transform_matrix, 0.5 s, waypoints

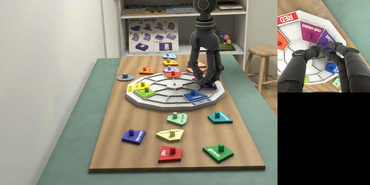R 572 -113 61, 0 0 -100, -90 43 0, 2, tips 0 -11 176, 15 20 178, -15 6 175. Base. Camera 265 1132 510, 38 -85 -36, -92 -39 -4
matrix: -0.433 -0.901 0.002 0.572 -0.901 0.433 -0.002 -0.113 0.001 -0.003 -1.000 0.061; gripper: 0.002; thumb: 0.000 -0.011 0.176; index: 0.015 0.020 0.178; middle: -0.015 0.006 0.175
base: 0.000 0.000 0.000

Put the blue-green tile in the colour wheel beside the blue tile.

matrix: -0.434 -0.901 0.003 0.570 -0.901 0.434 -0.002 -0.110 0.000 -0.004 -1.000 0.086; gripper: 0.029; thumb: 0.000 -0.026 0.176; index: 0.015 0.027 0.178; middle: -0.015 0.023 0.177
